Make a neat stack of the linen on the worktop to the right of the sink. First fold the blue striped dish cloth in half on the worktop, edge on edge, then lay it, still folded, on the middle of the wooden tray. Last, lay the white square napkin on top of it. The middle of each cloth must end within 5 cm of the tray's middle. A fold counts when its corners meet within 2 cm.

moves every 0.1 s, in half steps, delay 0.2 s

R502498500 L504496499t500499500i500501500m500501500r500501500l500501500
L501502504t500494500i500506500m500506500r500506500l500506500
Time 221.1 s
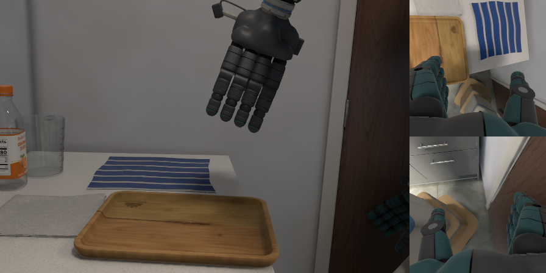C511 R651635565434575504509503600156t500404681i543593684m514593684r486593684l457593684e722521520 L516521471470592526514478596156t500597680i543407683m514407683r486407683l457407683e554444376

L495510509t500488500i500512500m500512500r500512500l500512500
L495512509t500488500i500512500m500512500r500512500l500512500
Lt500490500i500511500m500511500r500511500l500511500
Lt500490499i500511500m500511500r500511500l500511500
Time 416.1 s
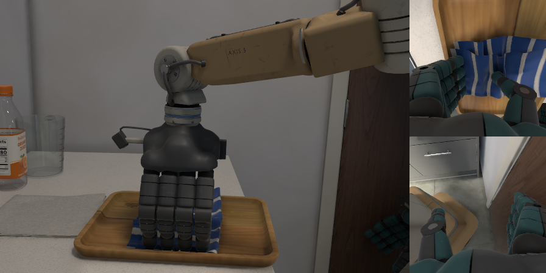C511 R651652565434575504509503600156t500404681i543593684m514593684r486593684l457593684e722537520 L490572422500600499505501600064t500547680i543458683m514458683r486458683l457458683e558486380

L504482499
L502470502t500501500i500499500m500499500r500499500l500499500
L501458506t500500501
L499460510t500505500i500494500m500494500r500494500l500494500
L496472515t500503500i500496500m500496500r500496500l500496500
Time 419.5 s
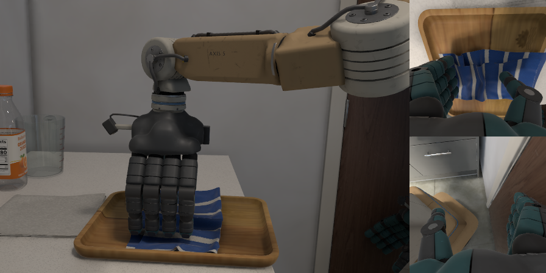C511 R651652565434575504509503600156t500404681i543593684m514593684r486593684l457593684e722537520 L483569434500600499505501600106t500567680i543436683m514436683r486436683l457436683e552494390

L502508500
L502506500
L502506500
L504508499
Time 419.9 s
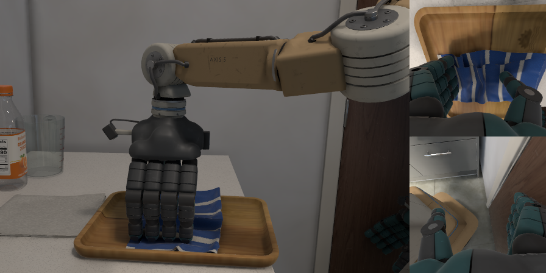C511 R651652565434575504509503600156t500404681i543593684m514593684r486593684l457593684e722537520 L483571434500600499505501600106t500567680i543436683m514436683r486436683l457436683e553496391

L504506499
L504496499
hold
hold
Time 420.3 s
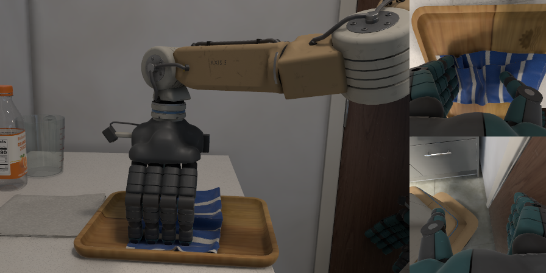C511 R651652565434575504509503600156t500404681i543593684m514593684r486593684l457593684e722537520 L483572434500600500505500600106t500568680i543435683m514435683r486435683l457435683e553496392

hold
hold
hold
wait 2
L504498499t500503500i500497500m500497500r500497500l500497500
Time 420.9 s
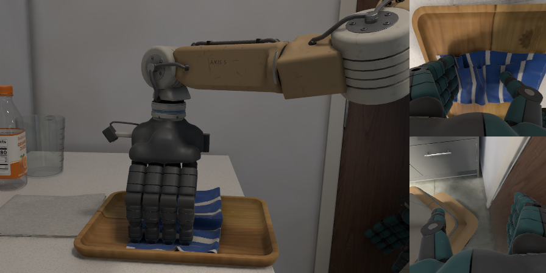C511 R651652565434575504509503600156t500404681i543593684m514593684r486593684l457593684e722537520 L483572434500600499505501600106t500568680i543435683m514435683r486435683l457435683e553496391

L504500498t500504500
L503498494t500506500i500496500m500496500r500496500l500496500
L503498494t500506500i500497500m500497500r500497500l500497500
L501500496t500507500i500496500m500496500r500496500l500496500
L501498496t500507500i500496500m500496500r500496500l500496500
L503498496t500508500i500495500m500495500r500495500l500495500
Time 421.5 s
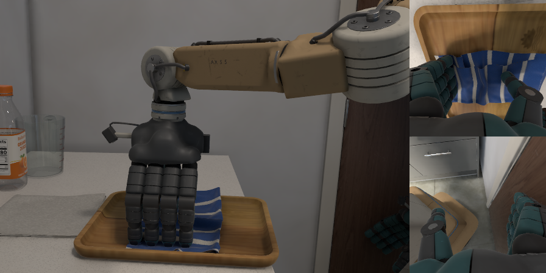C511 R651652565434575504509503600156t500404681i543593684m514593684r486593684l457593684e722537520 L483572433500600500505500600115t500573680i543432683m514432683r486432683l457432683e553496391

L503498494t500507499i500496500m500496500r500495500l500495500
L501498494t500508499i500495500m500495500r500495500l500494500
L501498494l500494500
L503498494t500507500i500495500m500494500r500494500l500492500
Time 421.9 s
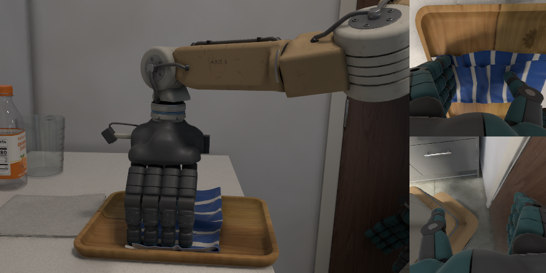C511 R651652565434575504509503600156t500404681i543593684m514593684r486593684l457593684e722537520 L483572432500600500505500600127t500580680i543427684m514427684r486427684l457427684e553495390

L503498494t500505500m500495500r500495500
L503498494t500506500i500495500m500493500r500493500l500491500
L501500494l500492499
L501498494m500495500r500495500
